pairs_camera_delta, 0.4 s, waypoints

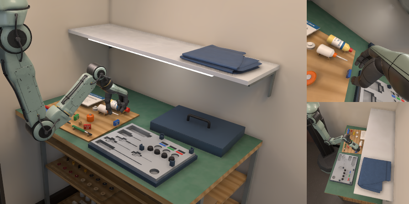R -191 39 1698, -5 92 39, 74 -23 64, 42, tips 19 25 149, 30 87 150, 8 87 150, -14 49 80. Base. Camera 1625, 6 -91 -40

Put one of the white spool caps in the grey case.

position x=-95 y=-52 z=+105 rotation rx=+0.2 ry=-0.3 rz=+0.6 grip=+1 thumb thumb_x=+0 thumb_y=+0 thumb_z=+0 index index_x=+0 index_y=+0 index_z=+0 middle middle_x=+0 middle_y=+0 middle_z=+0 ring ring_x=+0 ring_y=+0 ring_z=+0
